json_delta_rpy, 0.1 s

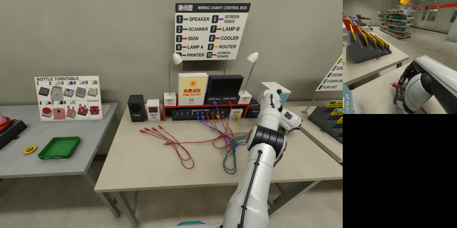R 645 -637 23, 30 -41 -86, -80 -60 0, 0, tips 25 51 155, 26 78 157, 10 63 92, -14 60 82, -31 58 74. Base. Head -3 37. Camera 29 150 622, 80 -4 -60, -5 -100 0

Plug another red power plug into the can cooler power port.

{"arm": {"position": {"x": 3.3, "y": 0.3, "z": -4.3}, "rotation": {"roll": 0.0, "pitch": -0.1, "yaw": 2.7}, "ring": {"ring_x": 0.0, "ring_y": 0.0, "ring_z": 1.0}, "little": {"little_x": 0.0, "little_y": -1.0, "little_z": 1.0}}}
